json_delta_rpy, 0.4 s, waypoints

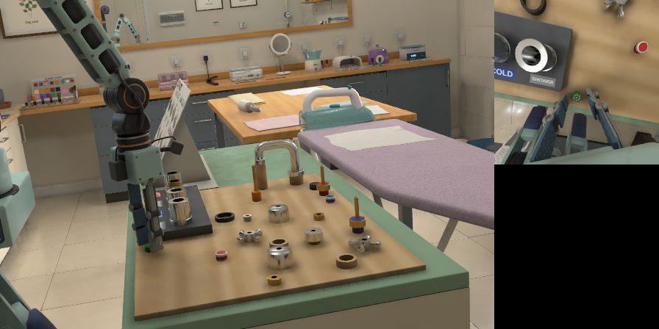R 339 -58 38, 1 0 -100, 44 -90 0, 43. Base. Camera 365 -1171 436, 16 96 -24, 98 -19 -10

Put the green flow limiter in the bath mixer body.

{"arm": {"position": {"x": -0.1, "y": 0.0, "z": 0.0}, "grip": 0.11}, "base": {"forward": -0.1, "left": 0.2, "turn_left": 0.0}}
